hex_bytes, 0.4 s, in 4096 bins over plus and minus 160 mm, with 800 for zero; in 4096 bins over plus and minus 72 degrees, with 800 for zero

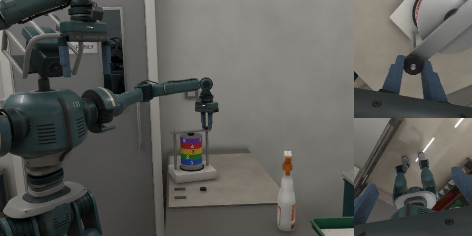R -229 29 866, 0 100 0, -64 0 -77, 110. L 135 344 1616, 0 100 0, -74 0 68, 26. Base. Camera 601, -1 18 98, 100 3 0

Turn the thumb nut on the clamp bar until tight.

8008008008008008000008077FB8008017FF805A21800800800
